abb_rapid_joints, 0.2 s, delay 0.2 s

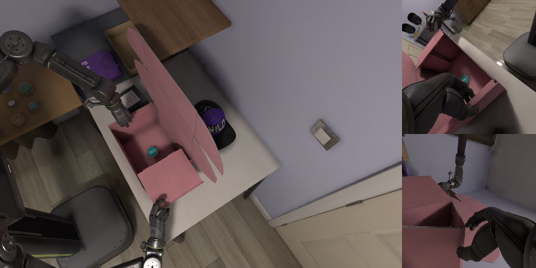R joints -3 26 12 85 132 -64 -129, 497 -278 154, 80 49 -33, -2 58 81, 41, tips 12 13 104, 20 66 105, 5 68 105, -8 33 54, -18 33 49. L joints 102 34 -125 94 108 -46 -41, 514 137 160, 7 34 -94, -3 94 34, 11, tips 13 -26 105, 20 -49 106, 5 -49 105, -8 -34 55, -18 -33 50. Torso joints 774. Base. Camera 532 -481 1169, 22 35 -91, 85 -52 0
T_ROB_R: MoveAbsJ [-3.2,26.1,11.9,84.9,132.0,-64.0,-128.8], vmax, fine, tool0;
T_ROB_R: g_MoveTo 41.5;
T_ROB_R: Set_thumb [12.4,12.9,104.0];
T_ROB_R: Set_index [19.6,65.9,104.8];
T_ROB_R: Set_middle [5.4,68.0,105.3];
T_ROB_R: Set_ring [-8.4,33.5,54.5];
T_ROB_R: Set_little [-18.2,33.2,48.9];
T_ROB_L: MoveAbsJ [102.1,34.2,-124.7,94.1,107.6,-45.7,-41.3], vmax, fine, tool0;
T_ROB_L: g_MoveTo 10.6;
T_ROB_L: Set_thumb [13.1,-25.7,104.8];
T_ROB_L: Set_index [20.2,-48.8,105.7];
T_ROB_L: Set_middle [5.4,-49.0,105.4];
T_ROB_L: Set_ring [-7.9,-33.7,55.1];
T_ROB_L: Set_little [-17.8,-32.8,49.7];
Set_torso [774.0];
Set_base [0.0,0.0,0.0];

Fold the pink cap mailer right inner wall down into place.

T_ROB_R: MoveAbsJ [6.8,32.1,-1.4,84.6,124.9,-61.8,-114.9], vmax, fine, tool0;
T_ROB_R: g_MoveTo 40.3;
T_ROB_R: Set_thumb [12.5,13.1,103.8];
T_ROB_R: Set_index [19.8,66.3,105.1];
T_ROB_R: Set_middle [5.4,65.3,105.2];
T_ROB_R: Set_ring [-8.4,33.5,55.8];
T_ROB_R: Set_little [-18.2,33.2,49.9];
T_ROB_L: MoveAbsJ [102.2,34.2,-124.8,94.3,107.5,-45.6,-41.1], vmax, fine, tool0;
T_ROB_L: g_MoveTo 0.0;
T_ROB_L: Set_thumb [14.9,-50.0,95.4];
T_ROB_L: Set_index [17.7,-36.0,101.5];
T_ROB_L: Set_middle [4.4,-39.0,100.4];
T_ROB_L: Set_ring [-7.9,-33.7,52.1];
T_ROB_L: Set_little [-16.9,-32.9,46.6];
